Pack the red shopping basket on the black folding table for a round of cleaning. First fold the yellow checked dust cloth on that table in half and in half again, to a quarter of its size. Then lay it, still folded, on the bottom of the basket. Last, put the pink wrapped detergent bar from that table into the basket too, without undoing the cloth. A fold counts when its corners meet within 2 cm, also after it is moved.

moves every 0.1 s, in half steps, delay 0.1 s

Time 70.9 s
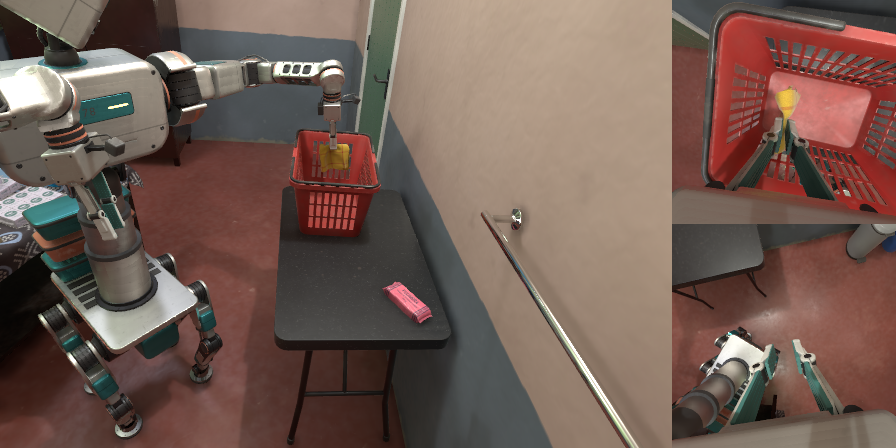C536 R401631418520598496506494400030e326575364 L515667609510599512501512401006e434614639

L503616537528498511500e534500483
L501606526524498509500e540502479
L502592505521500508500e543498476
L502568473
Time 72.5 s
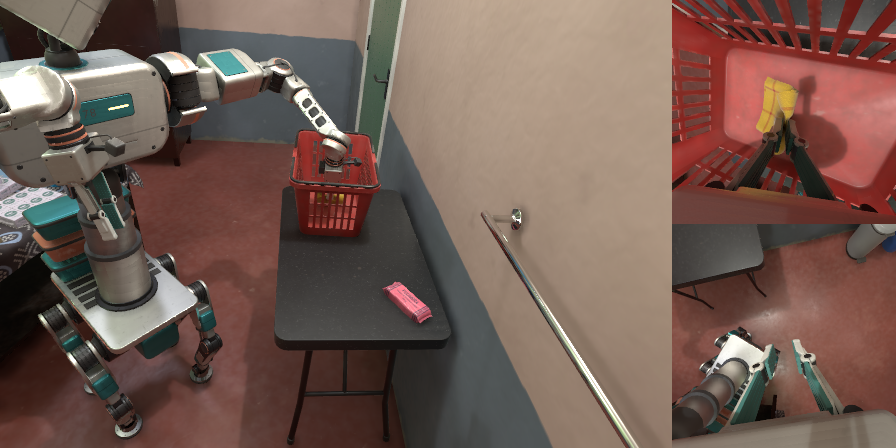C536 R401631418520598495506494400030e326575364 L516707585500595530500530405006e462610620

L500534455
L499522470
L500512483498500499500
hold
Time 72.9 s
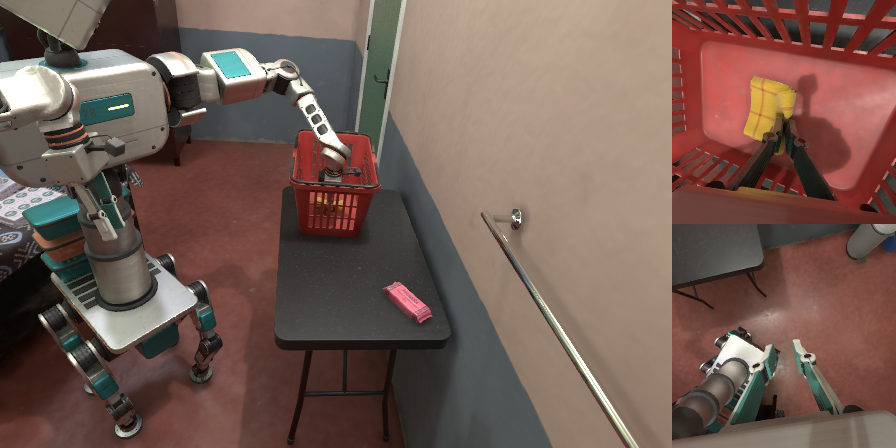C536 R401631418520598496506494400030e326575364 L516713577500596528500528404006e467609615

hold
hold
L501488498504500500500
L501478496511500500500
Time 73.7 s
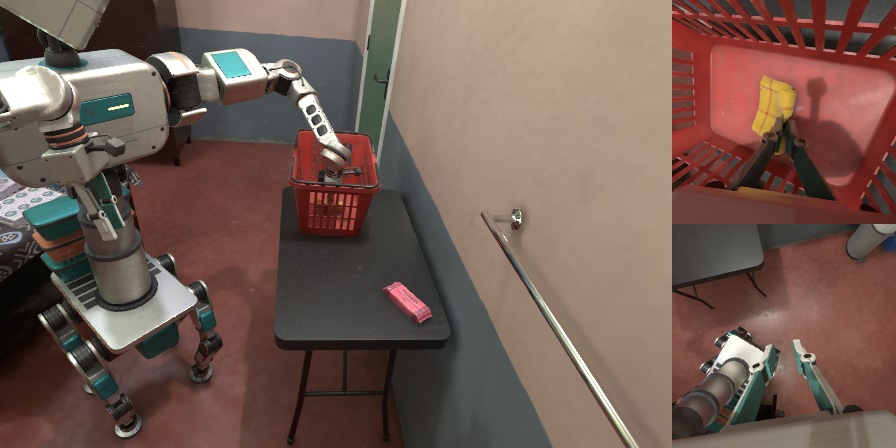C536 R401631418520598496506494400030e326575364 L516709575500594535500535406006e469608612

L500480496511500500500
hold
hold
hold
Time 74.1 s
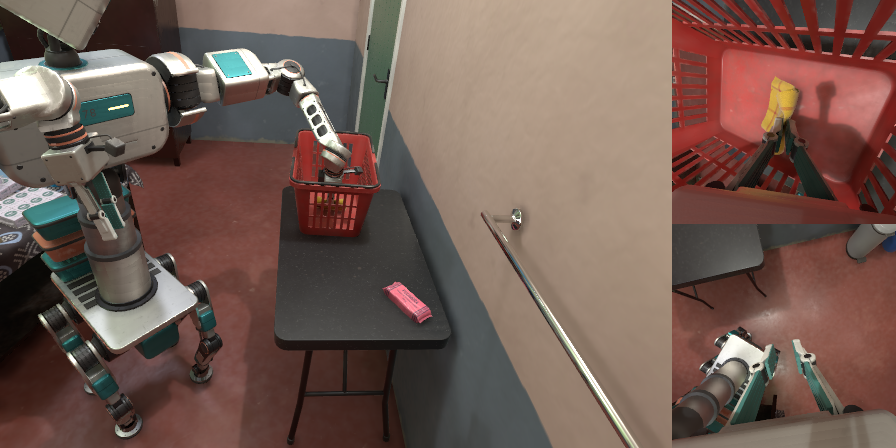C536 R401631418520598496506494400030e326575364 L516706574500591541500541409006e472607609

hold
hold
L500500500
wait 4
L500488494491500501500
L499474485483500500500
L501454475470500499500
L499442468463500501500
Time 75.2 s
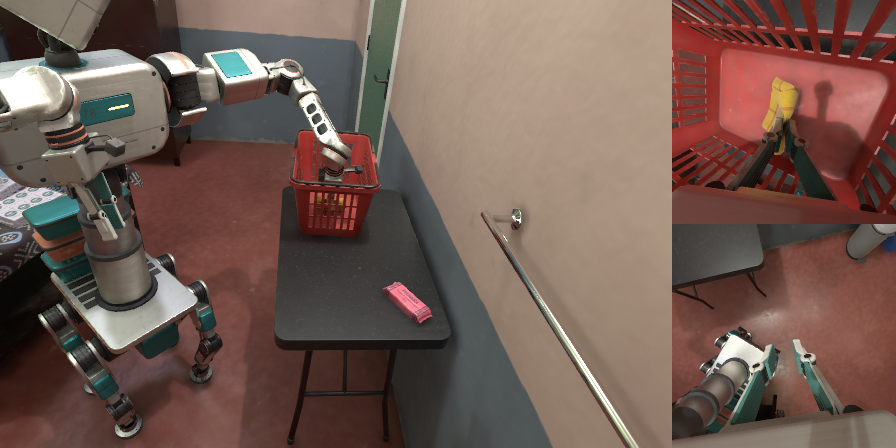C536 R401631418520598496506494400030e326575364 L516704574500593537500537407006e470607611

L501442464457500501500
L500448461454500502500
L500462461452498501500
L500474461453498499500
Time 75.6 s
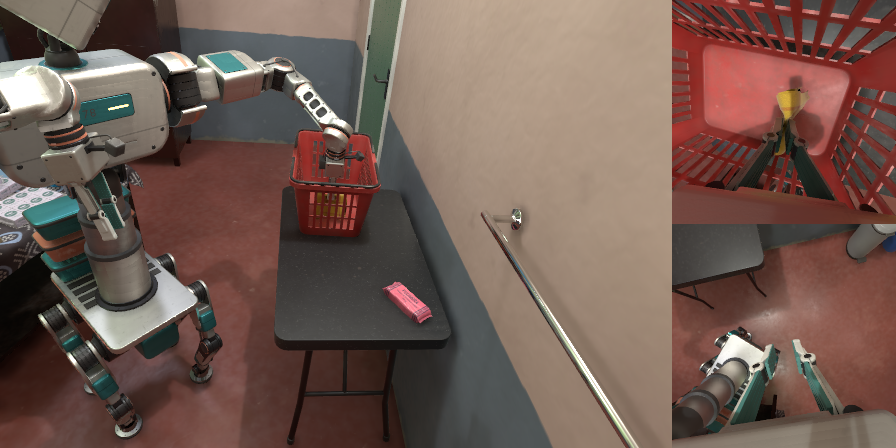C536 R401631418520598496506494400030e326575364 L516695568500599515500515401006e462608620

L501486464455500500500
L499494468458500499500
L500500472464500499500
L500502478470500499500
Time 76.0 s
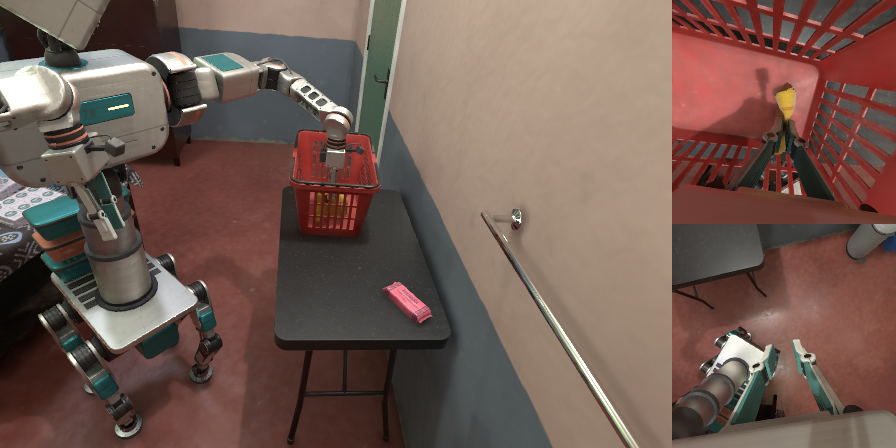C536 R401631418520598496506494400030e326575364 L516691562500599489500489401006e456611626

hold
hold
hold
hold
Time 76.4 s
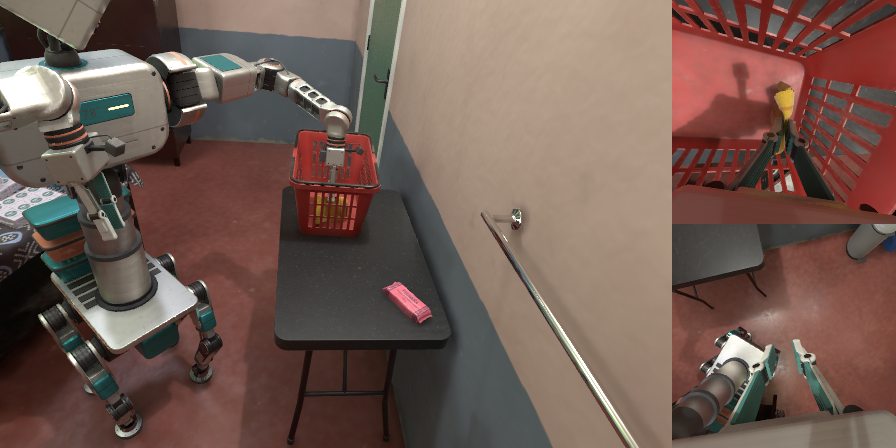C536 R401631418520598496506494400030e326575364 L516691559500597476500476403006e453612629

hold
hold
hold
hold
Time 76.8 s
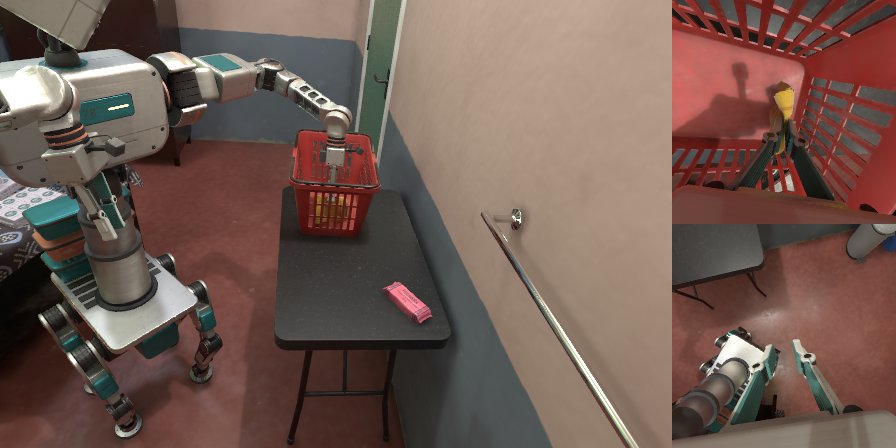C536 R401631418520598496506494400030e326575364 L516692559500597476500476403006e453612629

hold
hold
hold
hold
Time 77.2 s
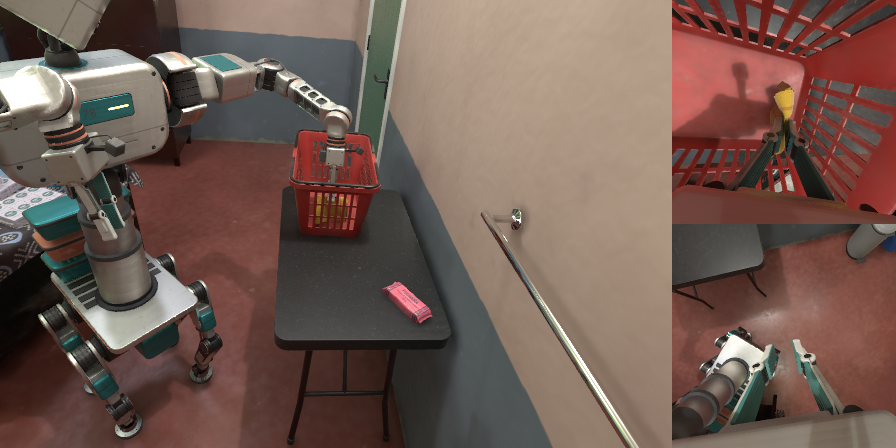C536 R401631418520598496506494400030e326575364 L516692559500597476500476403006e453612629

hold
hold
hold
hold
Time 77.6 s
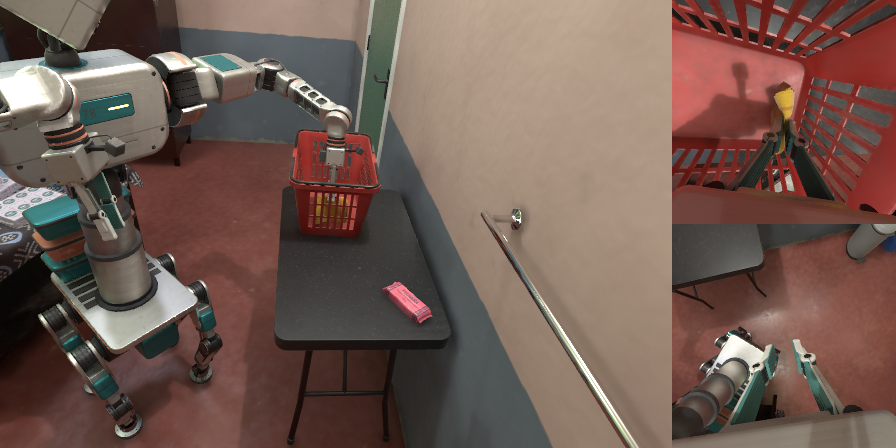C536 R401631418520598496506494400030e326575364 L516692559500597476500476403006e453612629

hold
hold
L499508519
L500516540498500499500
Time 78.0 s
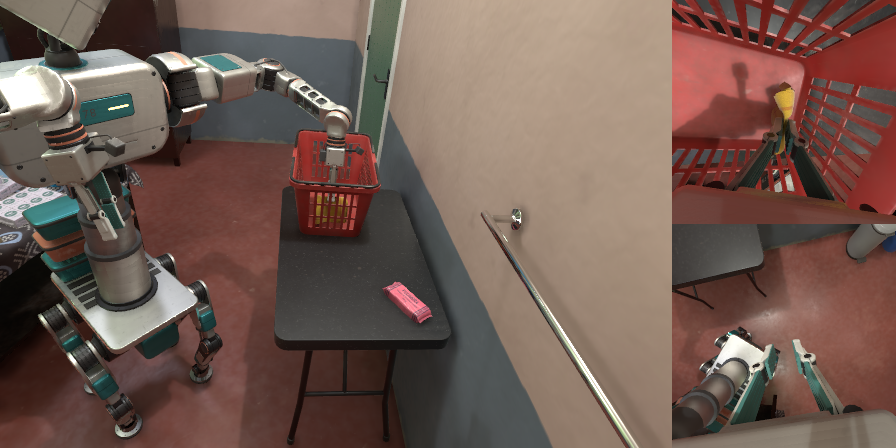C536 R401631418520598496506494400030e326575364 L516692559500597476500476403006e453612629

L499524564
L498528572
L497530576
L500530575
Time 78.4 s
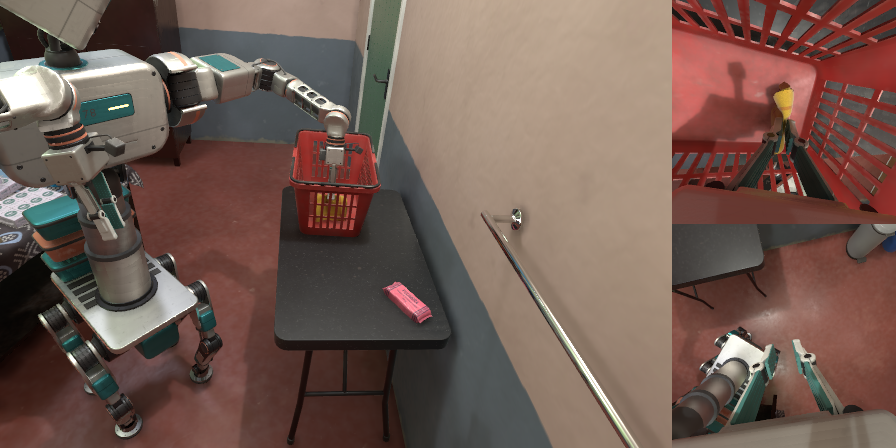C536 R401631418520598496506494400030e326575364 L516695567500597475500475403006e448613632

L498532572500498500500
L500532568
L498534561
L499536559500500500500
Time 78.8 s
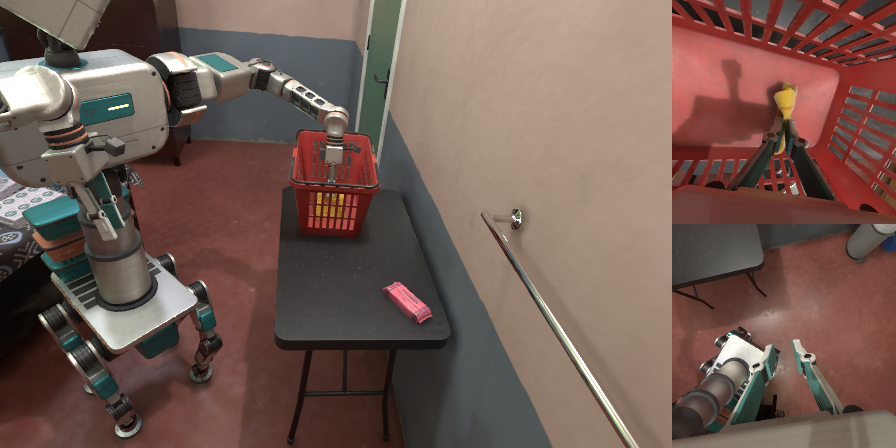C536 R401631418520598496506494400030e326575364 L516700580500597475501475403006e443614635

L498538557
L500538556
L499538553498500499500
L502538552
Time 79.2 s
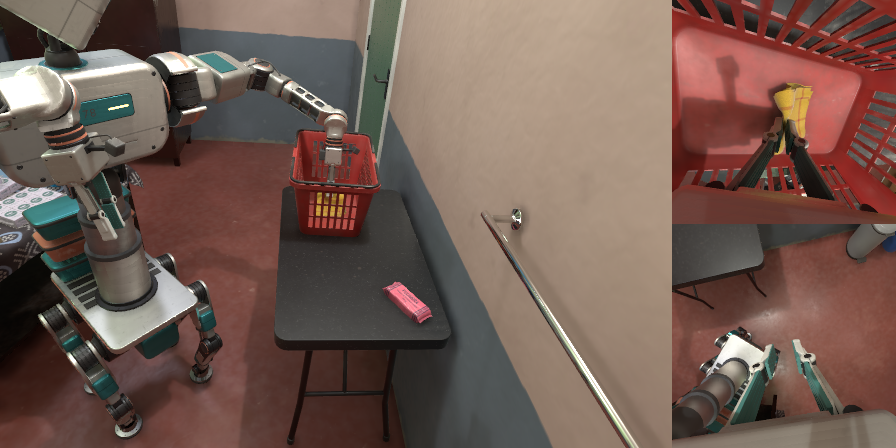C536 R401631418520598496506494400030e326575364 L515706589500597475501475403006e441615636

L499536549
L501532543
L499522530
hold
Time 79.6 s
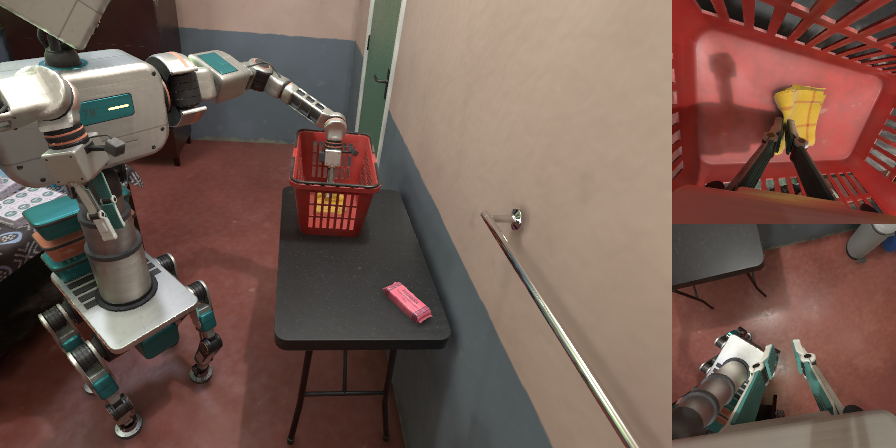C536 R401631418520598496506494400030e326575364 L516713598500596474501474404006e441615636

hold
hold
L500500500500500500524
hold
hold
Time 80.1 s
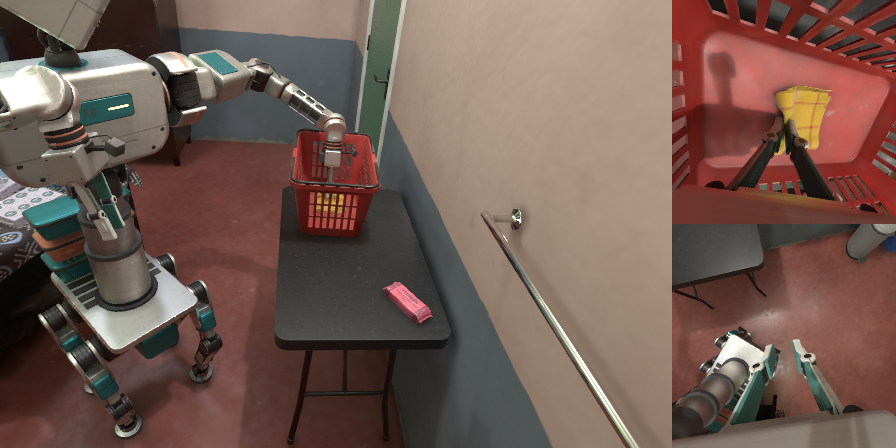C536 R401631418520598496506494400030e326575364 L516714600500597474501474403006e441616636

hold
hold
hold
L499498502500500500503
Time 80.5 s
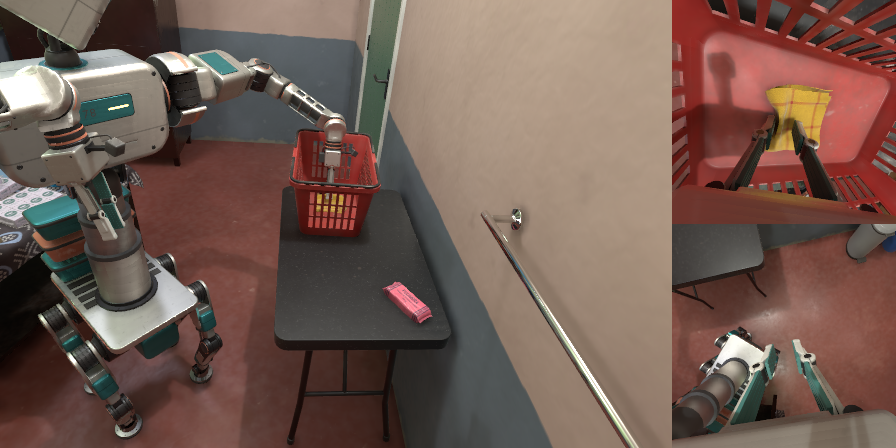C536 R401631418520598496506494400030e326575364 L516714600500596474500474404030e441616636

L501492515504500500500
L499482530511500500500e492500505
L500472540515500499500
L498464544519500501500
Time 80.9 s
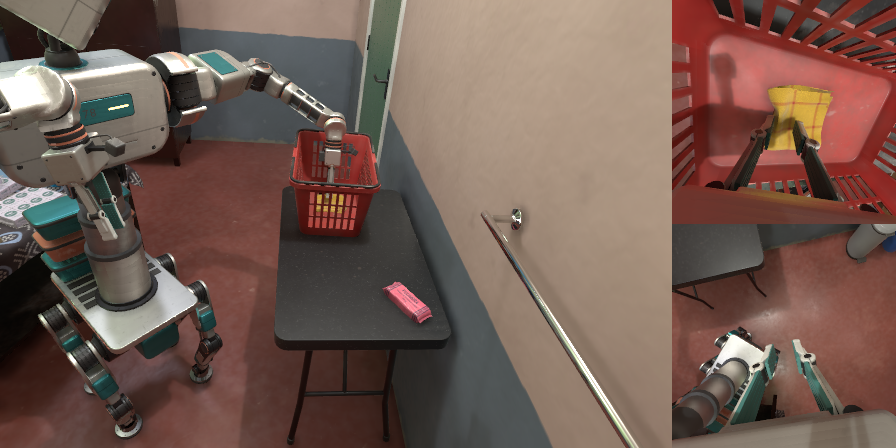C536 R401631418520598496506494400030e326575364 L516713602500597476500476403033e440615636

L499452538523500500500
L501438526525500501503
L501426498525500501500
L501418470523500500504e510482495
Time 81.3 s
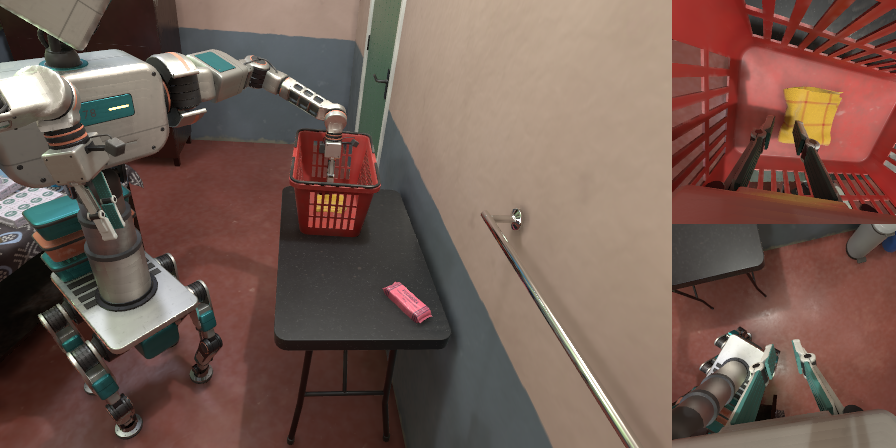C536 R401631418520598496506494400030e326575364 L515705608500599488500488401033e438613638

L501422436519502501500e521488491
L498430414
L496442398506500502500
L495452395502500501503
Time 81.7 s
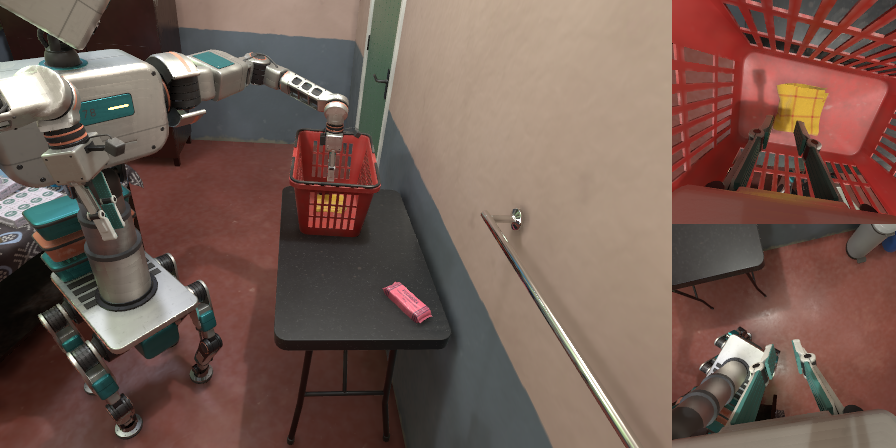C536 R401631418520598495506494400030e326575364 L515692600501600499500499400037e440610637

L494462408
L497472428
L499484457
L499492480499500502500
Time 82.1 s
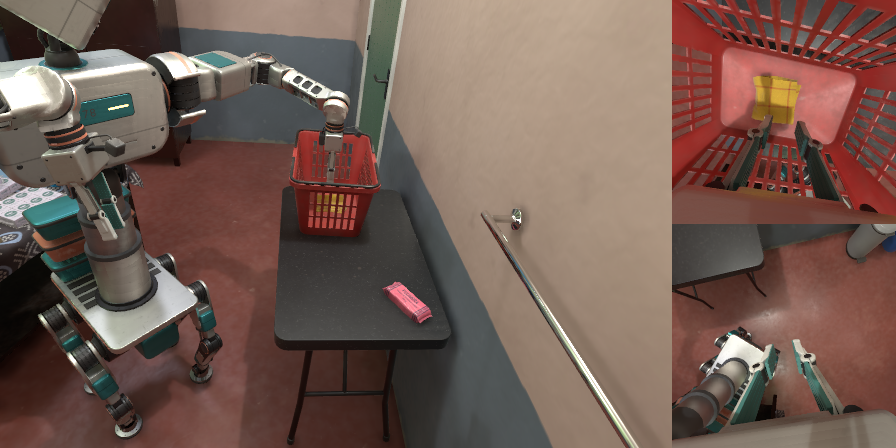C536 R401631418520598496506494400030e326575364 L514685584501600500500500400040e446609634

hold
hold
L500500500
hold
L501510503499502497496
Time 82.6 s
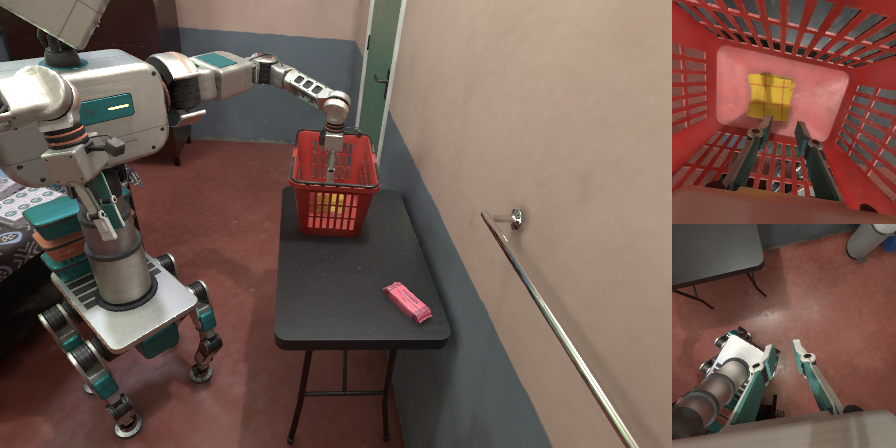C536 R401631418520598496506494400030e326575364 L514684582500600500500500400040e447609633

L499526508499508491500
L498548516498516482489
L497564525497522475500
L496572528496528471493
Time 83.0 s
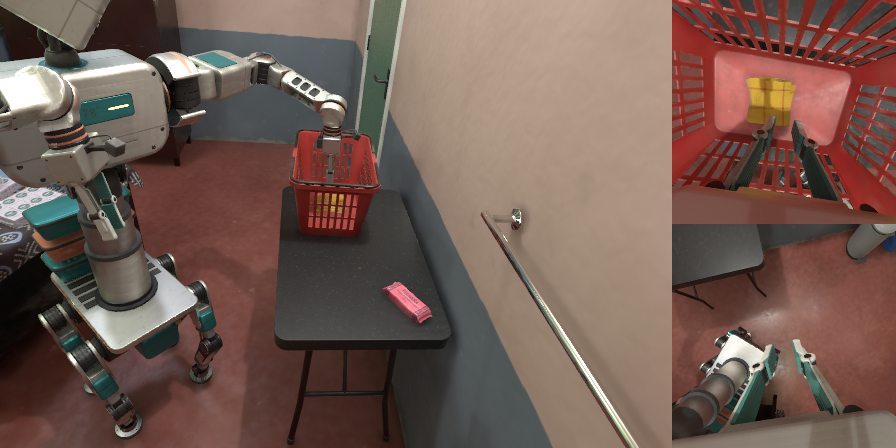C536 R401631418520598496506494400030e326575364 L514689583506600499494500400029e445609634

L496574526495530468500
L498570523496528471500
L501564515496520477500
L505558510497514486500
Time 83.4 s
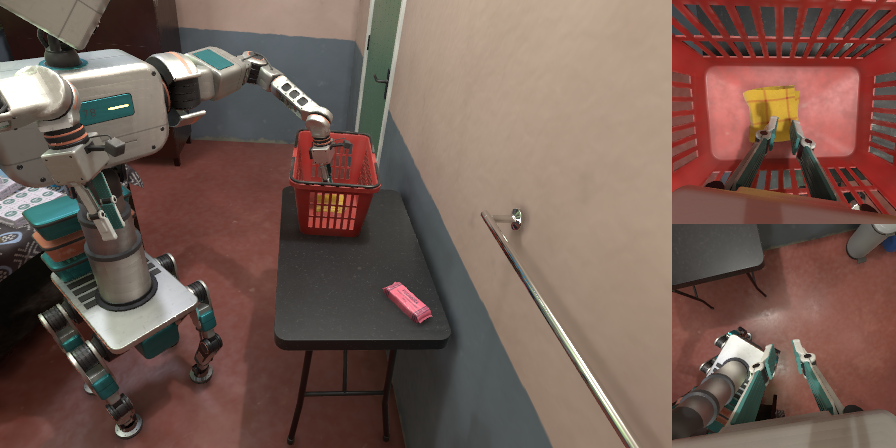C536 R401631418520598496506494400030e326575364 L514701588522597495478500402022e436610639

L509556505
L509548504499502497497
L508532501
L504516500
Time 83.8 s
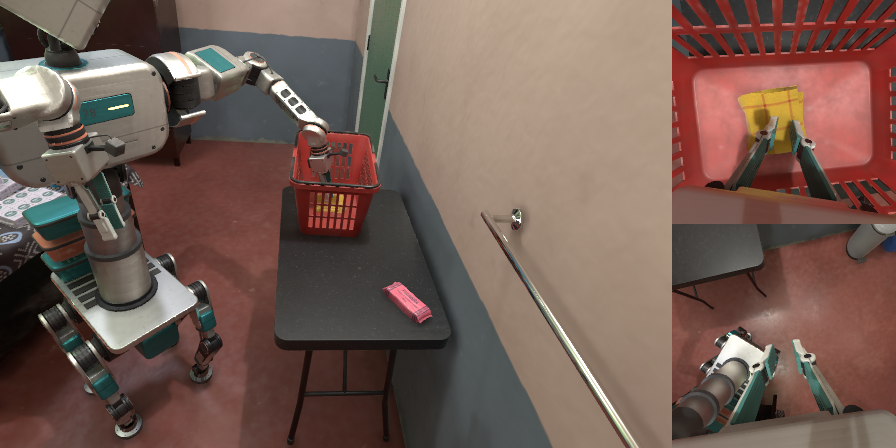C536 R401631418520598496506494400030e326575364 L515710589526596493474500403022e436611639

L503508499
L500506500
L502506501
L502506501
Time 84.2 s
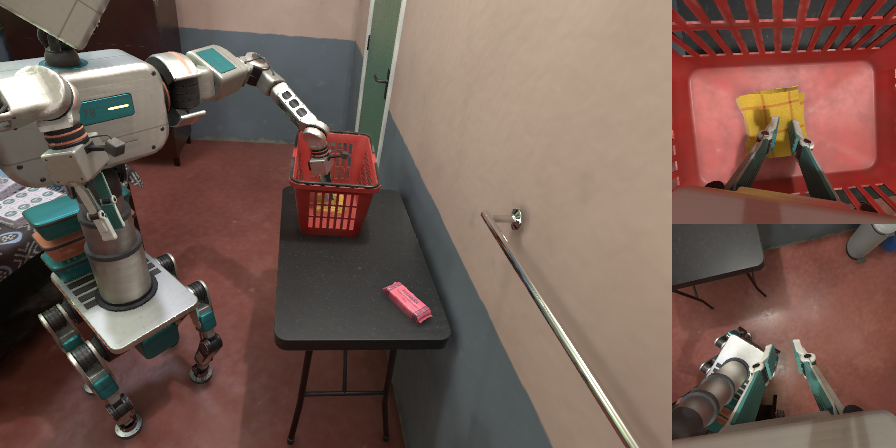C536 R401631418520598496506494400030e326575364 L516712589526596493474500403019e437611638

hold
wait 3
L500502500
hold
L501506498
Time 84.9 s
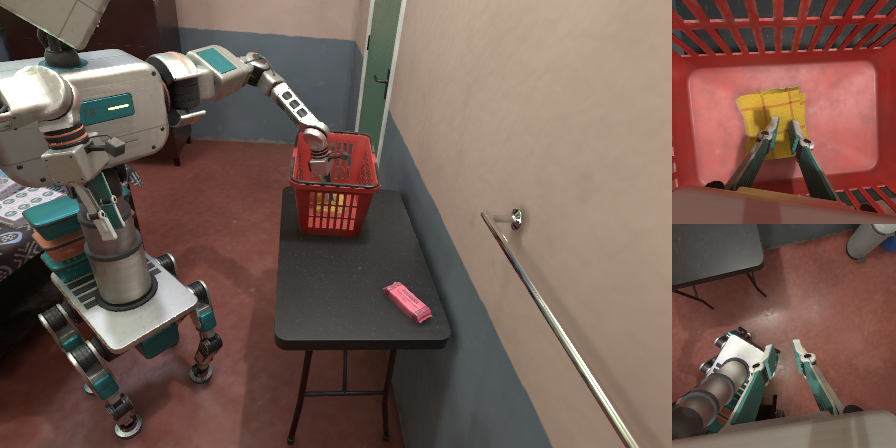C536 R401631418520598496506494400030e326575364 L516713589526596493474500403019e438611638

L503506499
hold
hold
hold
